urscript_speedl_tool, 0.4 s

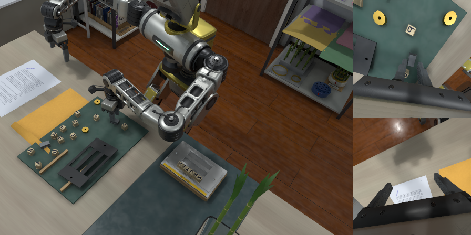R -409 955 1113, 0 100 0, 68 0 -73, 110. L -131 1021 827, 0 100 0, 37 0 93, 27. Base. Camera 1075, 10 77 63, 99 -13 0

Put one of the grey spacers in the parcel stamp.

speedl(in_tool([0.000, 0.000, 0.000, 0.00, 0.00, 0.00]), a=5) # right
rq_move(0) # right
speedl(in_tool([0.000, -0.001, 0.015, 0.00, 0.00, 0.00]), a=5) # left
rq_move(192) # left
set_base([0.000, 0.000, 0.000])
